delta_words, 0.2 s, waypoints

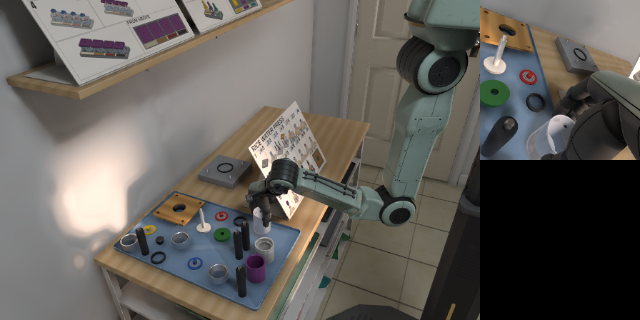R 21 783 904, 0 100 0, -34 0 94, 50, tips 20 18 149, 31 87 150, 8 88 149, -13 50 69. Base. Camera 877, -3 53 85, 100 6 0

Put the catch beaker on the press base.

R left 37 up 12 away 29 cw 5 close 15t501514498i499494499m500493498r500501498 B500500500
